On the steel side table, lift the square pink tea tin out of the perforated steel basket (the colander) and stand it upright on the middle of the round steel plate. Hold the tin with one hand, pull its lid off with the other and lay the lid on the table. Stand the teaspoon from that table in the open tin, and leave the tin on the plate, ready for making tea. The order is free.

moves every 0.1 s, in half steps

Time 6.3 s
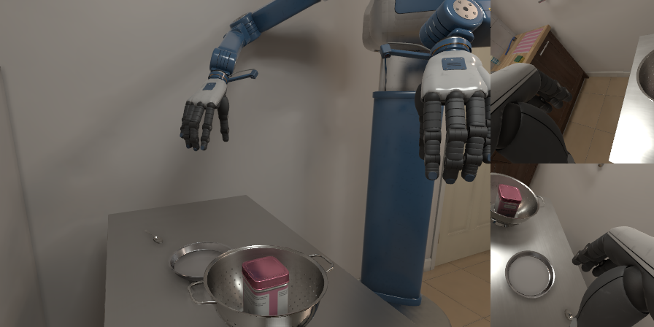C513 R474536501500600500462500407136t521485675i530648677m506649678r482650673l460647646e501430631 L583530395500600500537500593136t521515675i530352677m506351678r482350673l460353646e704455451

R504496502 L504498502
hold
Ri501500500m501500500r500485502l500497502
Ri503500500m502500500r501441491l502469509 L504496502
Rm503500500r502416458l509424494
Ri503501500r503428424l511413455
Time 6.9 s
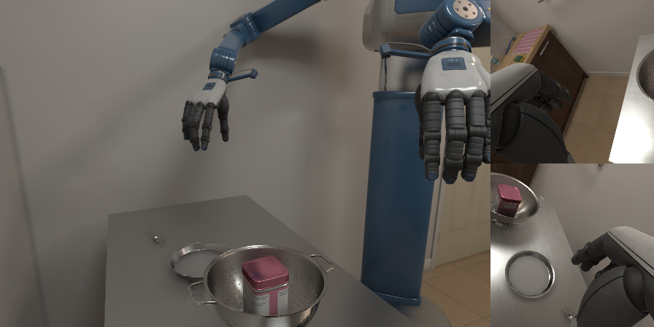C513 R474536501500600500462500407136t521485675i532648677m508649678r483590662l463611655e501430631 L583530395500600500537499593136t521515675i530352677m506351678r482350673l460353646e704455451

Rr501466433l506444432
Rr501493464l502483451
Rr501500491l501500480
Rr501500497l501502494
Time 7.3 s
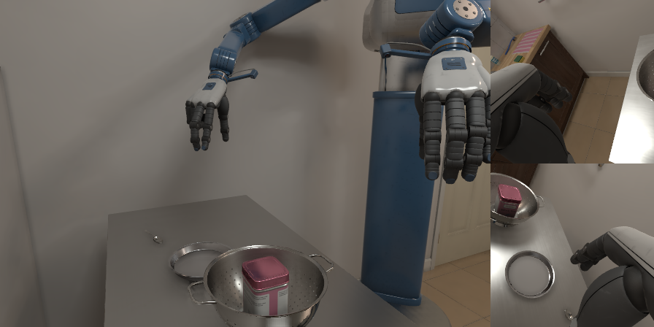C513 R474536501500600500462500407136t521484675i534648677m509649678r485557596l469554591e501430631 L583530395500600500537499593136t521515675i530352677m506351678r482350673l460353646e704455451

hold
Rl500501496 Li501500500m501500500r500515502l500503502
Li503500500m502500500r501559491l502531509
Lm503500500r502584458l509576494
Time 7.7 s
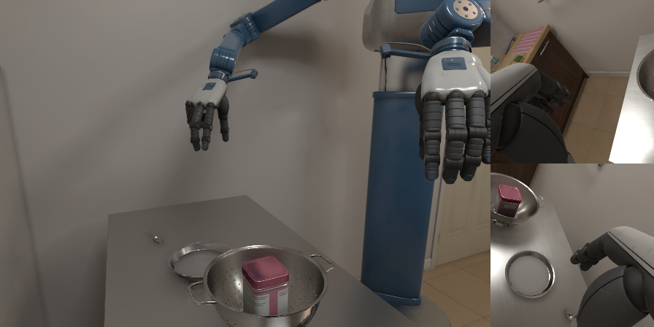C513 R474536501500600500462500407136t521484675i534648677m509649678r486557594l470555585e501430631 L583530395500600500537499593136t521515675i531352677m507351678r482372674l460361650e704455451

Li503499500r503572424l511587455
Lr501534433l506556432
Lr501507464l502517451
Lr501500491l501500480
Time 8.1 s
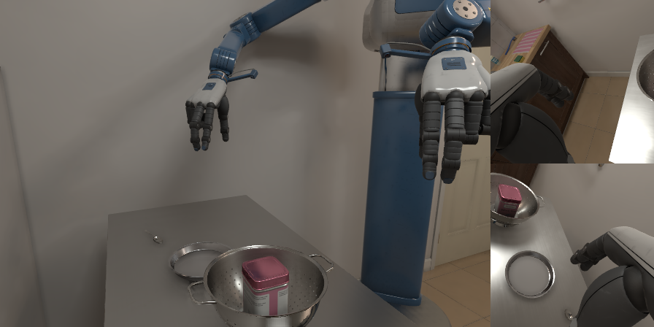C513 R474536501500600500462500407136t521484675i534648677m509649678r486556594l469555585e501430631 L583530395500600500537499593136t521516675i534351677m509351678r485443599l470447597e704455451

Ri500499500 Li500501500r501500497l501499493
R509494484500504500500t500504501i500496501m500496500 L504494506502500505500t500496501i500504501m500504500l501499494
R518488455500510500500t500507502i500493501m500493500 L503488512504500511500t500493502i500506501m500507500
R529482427499514502500t500510501i500494499m500490500 L506484520508500517500t500490501i500506499m500510500l500499499
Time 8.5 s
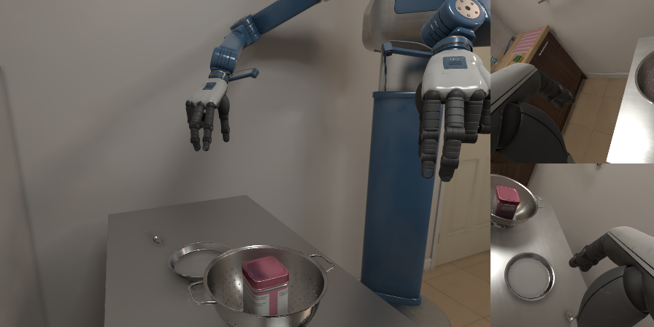C513 R475535498501600500459500409133t521488676i533639680m509645678r486556594l469555585e502435629 L582529396497600502537500593133t521512676i533361680m509355678r486443594l470445585e706456451

R535478408499518502500t500510500i500496498m500489500 L507480523510500522500t500490500i500504498m500511500
R539478399499520502500t500511500m500489500 L508480526511500525500t500489500m500511500
R538478396499522502500t500503500m500495500 L507478527510500526500t500490500i500504499m500511500
R535478397499522502500t500504500i500497500m500496500 L505478533512500527500t500495500i500505500m500505500
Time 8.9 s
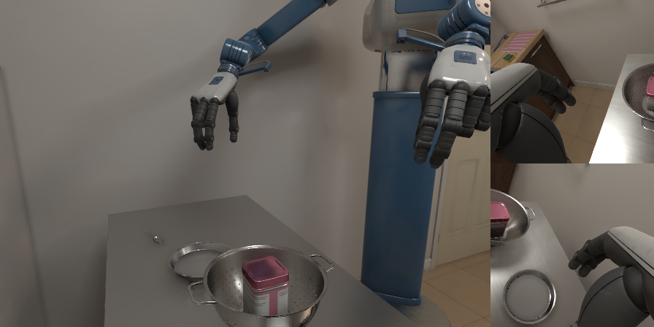C513 R481532478501600500447500415113t522500677i533635678m509633678r486556594l470555585e508452615 L582525401481598508538500593111t522499677i533366678m509368678r486443594l469445585e716459453

R535476397499520502500t500505500 L505476533511500529500t500496500i500505500m500505500
R537476398499520502500t500519501i500491501m500492500r500501497l501501497 L503476532513502530500t500497500i500505500e541514512
R537478398501520503500t499500500i500498500m500499500r500501500l501500500 L505480533514502528500t499500500i501500500m500501500e541512512
R537478398501520503500t500496500 L506478531514500528500t500486500i500507500m500506499r500499498l501500498
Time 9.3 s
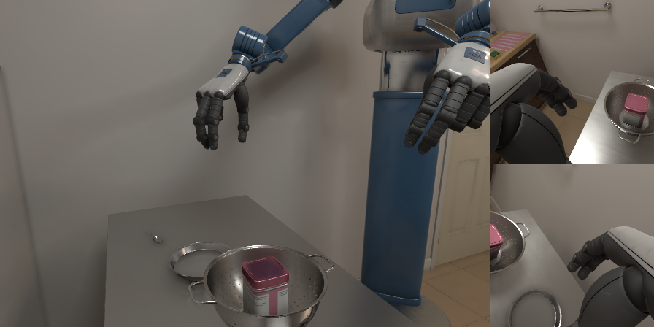C513 R487528460501600500436501423097t522510677i533629679m509628678r486557592l470556583e515464593 L581521407464592515538500592101t522495677i533371678m509373678r486443594l469445585e726463456

R536476396499520502500r500500502 L505478533514500528500t500499500i500502500m500501500r500499500l501500500
R535476397499522502500 L507478529511500529500t500492500i500505500m500505500r500500499l501500499
R537478398498522504500 L506478531511500529500t500506500i500499500m500498501r500500501l500500501
R537478398498520504500e545504371 L505480533514500528500
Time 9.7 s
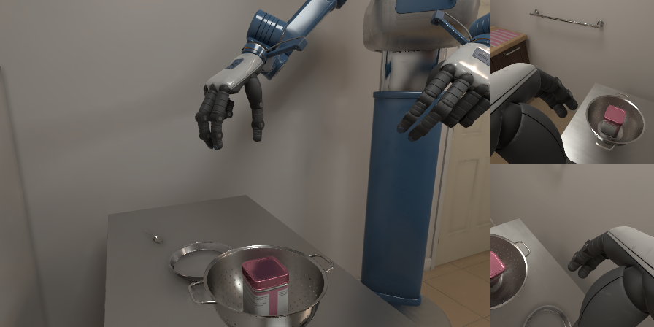C513 R495524436501600500424501435107t521502677i533631678m509631678r486557594l470555585e524470569 L581516414445581522538500593091t521489677i534375678m509377678r486443593l470444584e734468462

R537476398498520504500e545494371 L505478533514500528500r500500501
R535476397499522502500e550486369 L502480534511500529500
R537478398499522502500e558480368 L503482532512500527500
R536478400499520502500e559470371 L505484528511502525500
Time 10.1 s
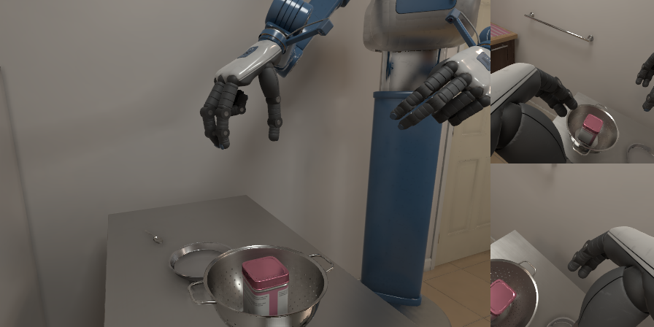C513 R500521418501600501416501445107t521502677i533631678m509631678r486557594l470555585e533468545 L580511420432568527538500593098t521493677i534374678m509374678r486443594l469444585e741472468

R536478402498520504500e559460375 L505484524510502522500
R532480414498518504500 L504488521507500519500
R527482431498514504500 L501488518506500516500
R516486459499508502500 L502492516504500511500
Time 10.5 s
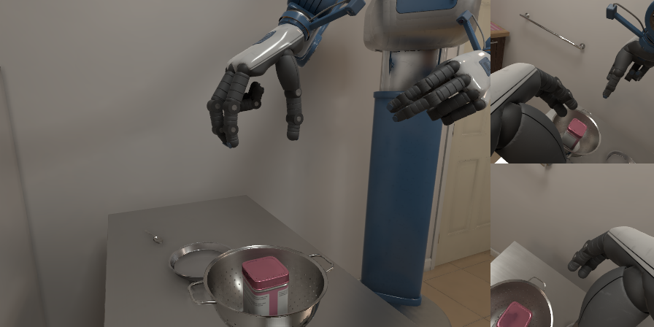C513 R507517397501600501409501458107t521502677i533631678m509631678r486557594l470555585e544460524 L580508425423555532538500592098t521493677i534374678m509374678r486443594l469444585e744474471

R509492484
hold
R499500506497500501500
hold
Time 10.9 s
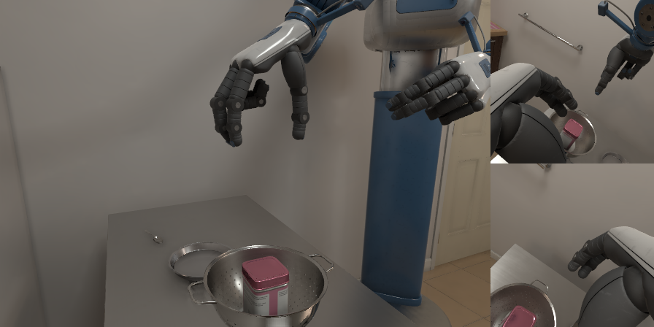C513 R508516394500600500409500459107t521502677i533631678m509631678r486557594l470555585e545459522 L580507426422553532538500592098t521493677i534374678m509374678r486443594l469444585e745474472

R501498503
hold
R504494502 L501496503
L502496505
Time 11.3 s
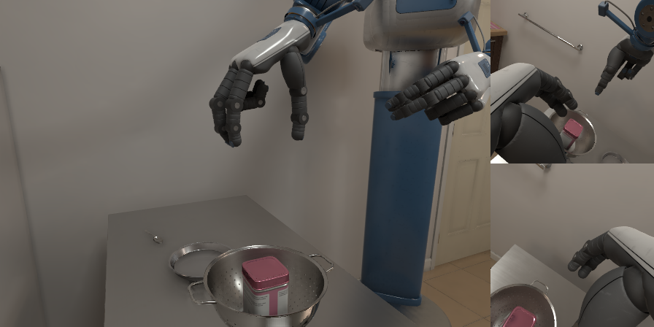C513 R508516394500600500409500459107t521502677i533631678m509631678r486557594l470555585e545459522 L580508426422553532538500592098t521493677i534374678m509374678r486443594l469444585e744474472

hold
hold
hold
R501498503 L501498503
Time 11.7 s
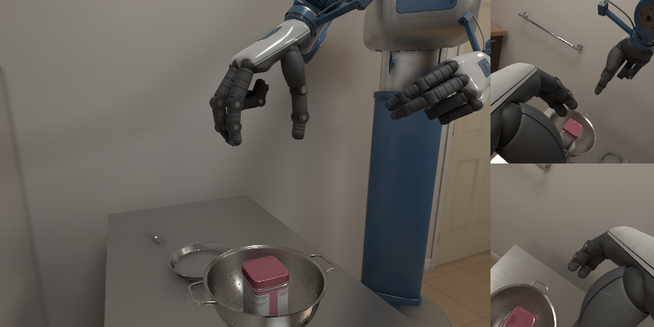C513 R508516394500600500409500459107t521502677i533631678m509631678r486557594l470555585e545459522 L580507426422553532538500592098t521493677i534374678m509374678r486443594l469444585e745474472

R501504503e507496485 L501504503e492498488
R504514502e507508485 L501514503e492510488
R503526503e504520486 L501528503e493524490
R503536503e504530486 L501538503e493534492
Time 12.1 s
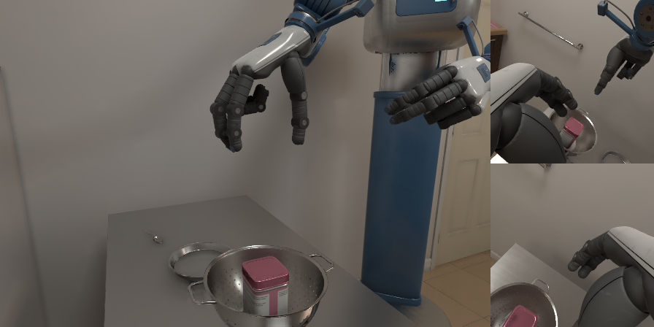C513 R508519394500600500409500459107t521502677i533631678m509631678r486557594l470555585e545462522 L580511426422553532538500592098t521493677i534374678m509374678r486443594l469444585e744477472

R501544503e507534485 L501546503e493538492
R501552503e508536486 L501552503e492540494
R501546503e508536486 L501546503e492540494
R501540503e506534487 L503540503e494540493
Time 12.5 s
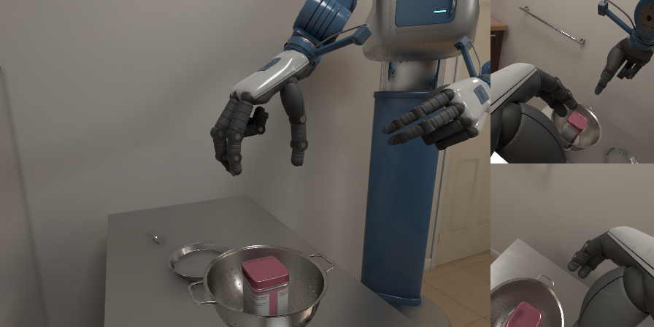C513 R508530394500600500409500459107t521502677i533631678m509631678r486557594l470555585e546471522 L580521426422553533538500592098t521493677i534374678m509374678r486443594l469444585e744486472

R503538503e506534487 L503538503e494540493
R503538503e506534487 L503538503e493538492
R503538503e506534487 L501540503e493538490
R501540503e507534485 L501542503e493538490
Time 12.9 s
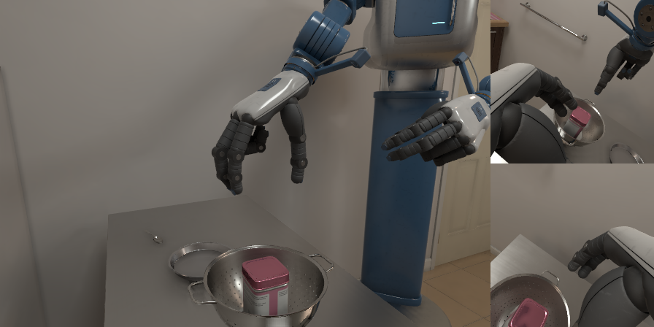C513 R508538394500600500409500459107t521502677i533631678m509631678r486557594l470555585e546480522 L580529426422553532538500592098t521493677i534374678m509374678r486443594l469444585e744495472

R501540503e506534487 L501542503e493538492
R501540503e506534487 L501538503e493538492
R501536503e504534486 L501536503e493538492
R501538503e504534486 L501538503e493538492
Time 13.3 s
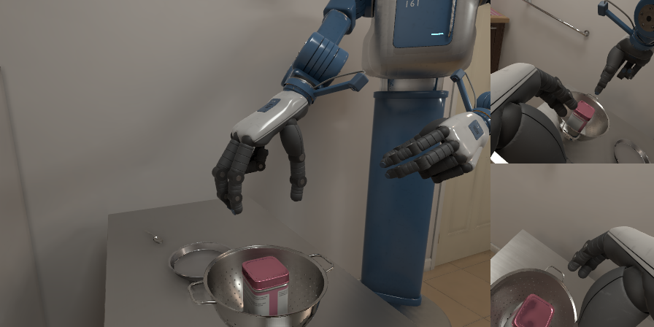C513 R508546394500600500409500459107t521502677i533631678m509631678r486557594l470555585e546489522 L580537426422553532538500592098t521493677i534374678m509374678r486443594l469444585e744504472

R501538503e504534486 L501540503e493538492
R503542503e506536487 L501542503e493538492
R503538503e506536487 L501540503e494538493
R503538503e506534487 L501540503e494538493
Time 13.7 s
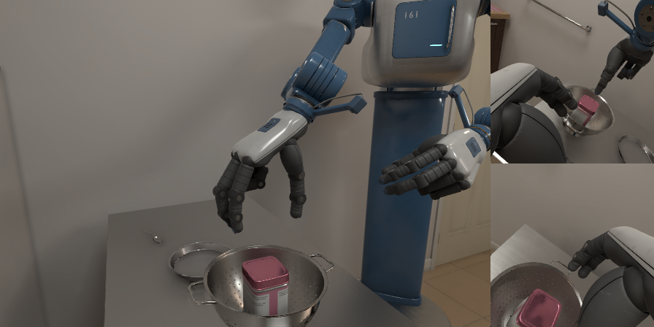C513 R508555394500600500409500459107t521502677i533631678m509631678r486557594l470555585e546498522 L580546426422553532538500592098t521493677i534374678m509374678r486443594l469444585e744513472

R501538503e504532486 L501538503e494538493
R501540503e504534486 L501538503e494538493
R501532503e504534486 L501532503e495538491
R501522503e504530486 L501524503e496532489
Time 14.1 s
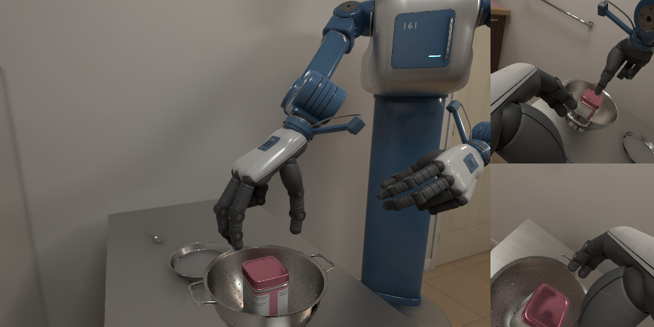C513 R508564394500600500409500459107t521502677i533631678m509631678r486557594l470555585e545506522 L580556426422553532538500592098t521493677i534374678m509374678r486443594l469444585e744521472

R501510503e504514486 L501512503e495518491
Re504498486
L503498503
hold
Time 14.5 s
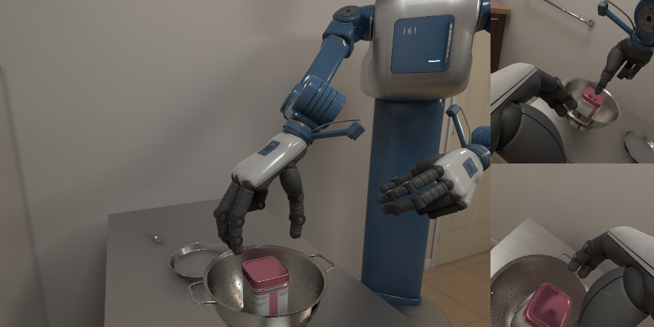C513 R508565394500600500409500459107t521502677i533631678m509631678r486557594l470555585e545509522 L580557426422553532538500592098t521493677i534374678m509374678r486443594l469444585e744524472

hold
hold
R498524499500502500500t500501500i500497500m500497500
R496550498t500503500i500496500m500495500
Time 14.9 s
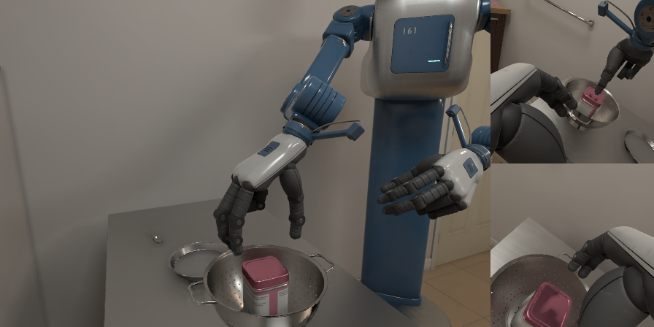C513 R508566394500600500409500459107t521502677i533631678m509631678r486557594l470555585e546509521 L580557426422553532538500592098t521493677i534374678m509374678r486443594l469444585e744524472

R497568501500502500500i500495500
R497568501499502502500t500503500i500495500m500495500
R498558504t500503500i500495500m500495500
R502542505i500495500m500495500
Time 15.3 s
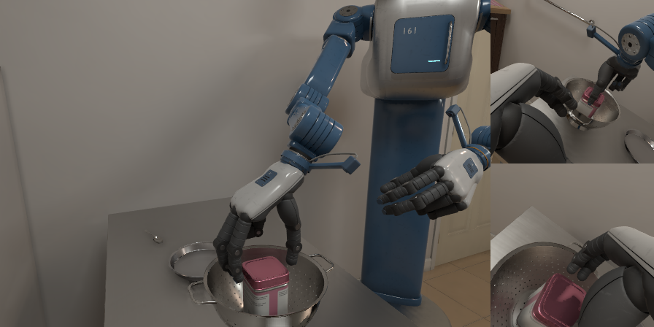C513 R507581394500600501408501461097t522506677i533624678m509624678r486557594l470555585e549510519 L580557426422553532538500592098t521493677i534374678m509374678r486443594l469444585e744524472

R503520503t500503500i500495500m500495500
Rt500503500i500495500m500495500
R501496503i500495500m500495500
Rt500503500i500495500m500495500
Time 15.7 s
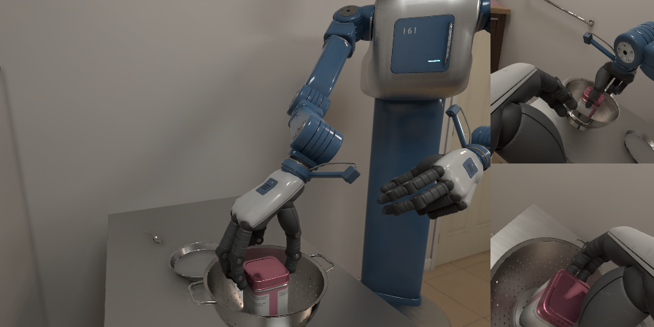C513 R507584394500600500408500461087t522509677i533617678m508617678r486557594l470555585e550510519 L580557426422553532538500592098t521493677i534374678m509374678r486443594l469444585e744524472

Rt500503500i500495500m500495500
Rt500504500i500495500m500495500
Rt500504500i500501500m501500500
Rt500504500
Rt500509500i500495500m500495499r500500499l500500499
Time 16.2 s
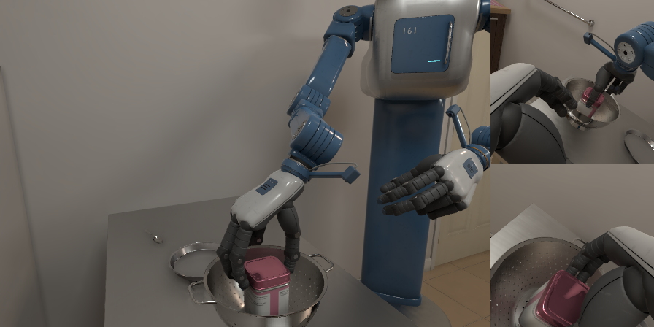C513 R507584394500600500408500461081t522513677i533615678m509614678r486557594l470555585e550511519 L580557426422553532538500592098t521493677i534374678m509374678r486443594l469444585e745524472

Rt501530496i499483498m499484496r500500496l500501497 L501498503
Rt503550489i498473495m499474493l501500496
Rt504555486i498472494m499473492r500500496l501501496
Rt504557485i498470494m499470492r500500496l501501496
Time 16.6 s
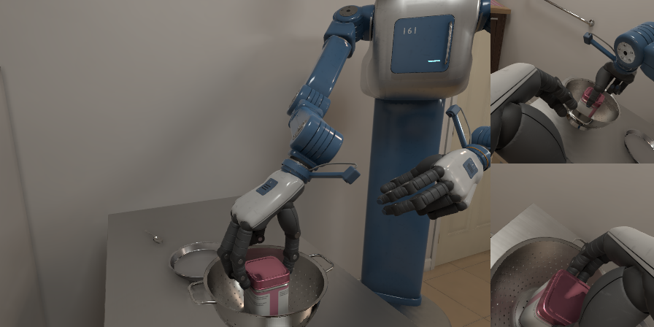C513 R507584394500600500408500461075t521516677i533612678m509612677r486557590l470556582e550511519 L580557426422553532538500592098t521493677i534374678m509374678r486443594l469444585e744524472

Rr500500496
Rr500501496l501501497
Rr500501496l500501497
hold
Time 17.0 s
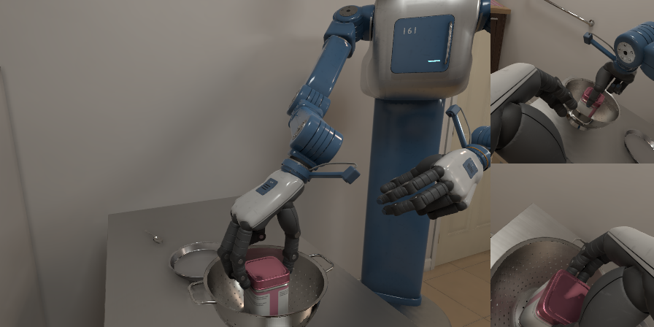C513 R507584394500600500408500461075t521516677i534612678m509612678r486557585l470557577e550510519 L580557426422553532538500592098t521493677i534374678m509374678r486443594l469444585e744524472

Rr499501496l500501497
hold
Rr499501497l500501497
hold
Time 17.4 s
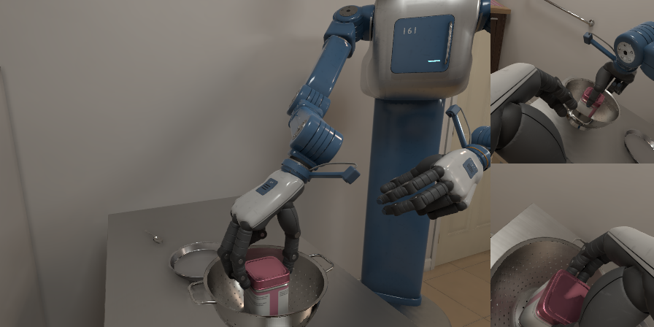C513 R507584394500600500408500461075t521516677i534612678m509612678r486558582l469558574e550510519 L580557426422553532538500592098t521493677i534374678m509374678r486443594l469444585e744524472

R502496505t505557485r500502498l500501498
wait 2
R501496503i497470494r500502499
hold
R501478503
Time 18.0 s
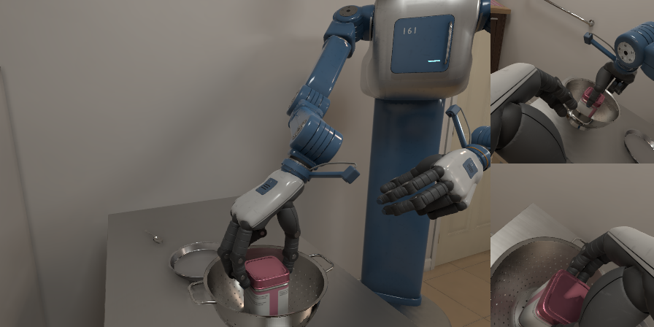C513 R507584394500600500408500461075t522516677i533612678m509611678r486561579l469560572e550511520 L580557426422553532538500592098t521493677i534374678m509374678r486443594l469444585e744524472

R503448503
R504414506500496500500
R508394510500490500500e467486509
R512388521500482500500
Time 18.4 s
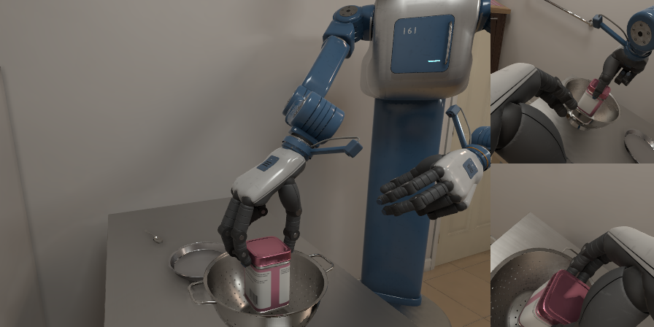C513 R508573395499600500409499459075t522516677i533612678m508611678r486561579l469560572e546511523 L580557426422553533538500592098t521493677i534374678m509374678r486443594l469444585e744524472

R519390531501476498500
R531412549502470496500
R546444569501464498500
R557478587503462499500e460530589
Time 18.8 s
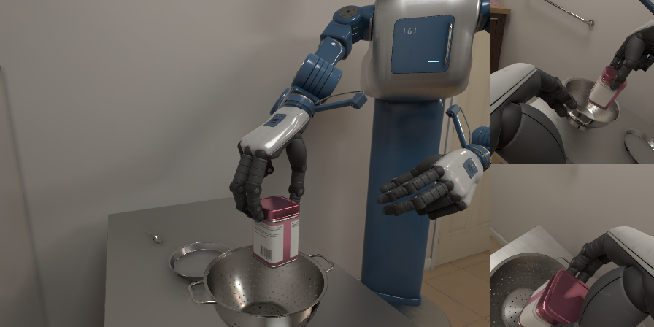C513 R512553402499600499417499444075t522516677i533612678m508611678r486561579l469560572e537514535 L580557426422553533538500592098t521493677i534374678m509374678r486443594l469444585e745524472

R560492595503462497500e462528595
R561494598503462497500t503557485e464522594 L487502509
R562496596502462496500e467516593 L465510519
R563498594502462496500e469508589 L438518531
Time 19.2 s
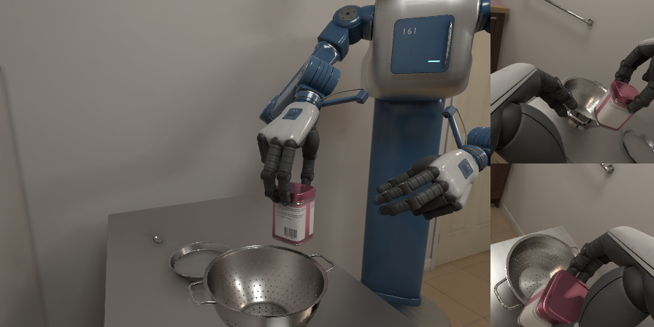C513 R526552423498600499438498422074t522516677i533612678m508611678r486561579l469560572e529520557 L577558427422553533539500592098t521493677i534374678m509374678r486443594l469444585e741525472

R559498593503462497500e468502584 L422522537
R553498586503466497500e471498573 L413522542
R545496571502472495500e478494558 L411522541
R531496547502482495500e486494535 L411516541
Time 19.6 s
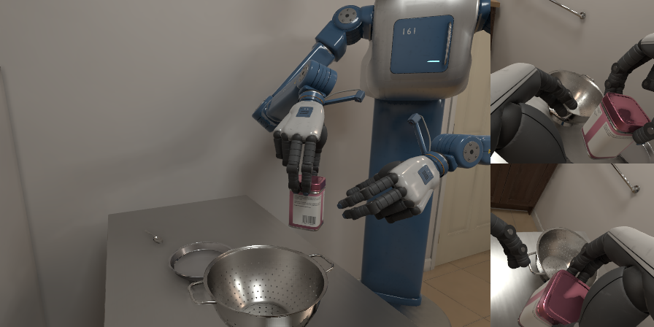C513 R537552440499600499458498409074t522516677i533612678m508611678r486561579l469560572e523520574 L559563435422553533539500592098t521493677i534374678m509374678r486443594l469444585e725532477

R517496521 L414508540
R509496504503498499500 L424502536
L439500527
R504496502 L461498518
